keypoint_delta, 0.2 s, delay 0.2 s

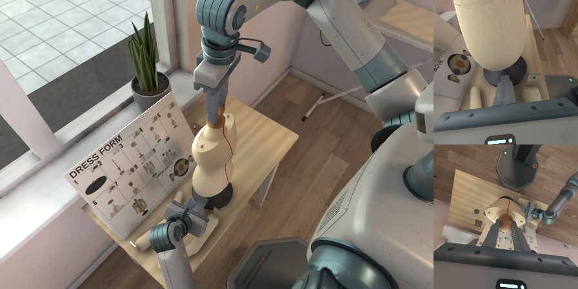R 17 519 470, 0 100 0, -45 0 -89, 31. L -13 919 412, 36 65 67, 88 0 -47, 0. Base. Camera 948, 3 81 58, 100 -4 0

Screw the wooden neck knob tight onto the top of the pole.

R499501501518500458481500540 L501506501499503498499503498 B500500500
